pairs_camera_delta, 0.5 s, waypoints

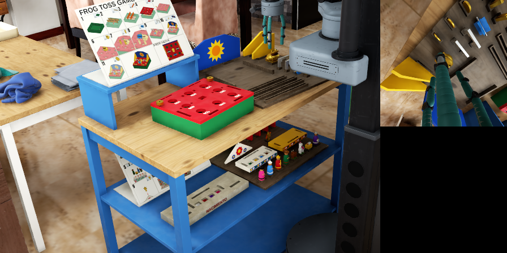R 383 -390 2200, 8 88 47, 59 34 -73, 74. Base. Camera 816, -8 -88 -46

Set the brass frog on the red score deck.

position x=+3 y=+53 z=+27 rotation rx=-0.7 ry=-0.4 rz=-0.1 | base forward=+0 left=+0 turn_left=+0.0
